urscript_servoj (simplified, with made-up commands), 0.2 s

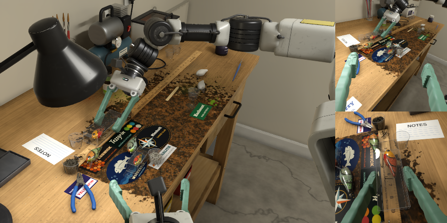R joints 116 0 -81 39 -56 27 -135, 739 122 32, 1 78 -63, 100 -2 0, 47. L joints -1 58 55 123 -58 35 -120, 457 411 151, 54 -80 -27, -83 -55 -2, 124. Torso joints 359. Camera 243 898 671, 31 -78 -54, -90 -43 9
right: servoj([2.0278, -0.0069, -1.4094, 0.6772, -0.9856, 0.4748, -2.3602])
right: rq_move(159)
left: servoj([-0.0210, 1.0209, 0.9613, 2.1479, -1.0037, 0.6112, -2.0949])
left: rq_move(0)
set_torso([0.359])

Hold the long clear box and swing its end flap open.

right: servoj([2.0661, 0.0236, -1.3794, 0.7402, -1.0213, 0.4573, -2.3218])
right: rq_move(171)
left: servoj([0.0782, 1.0935, 0.7367, 2.1502, -0.8681, 0.5598, -2.0724])
left: rq_move(82)
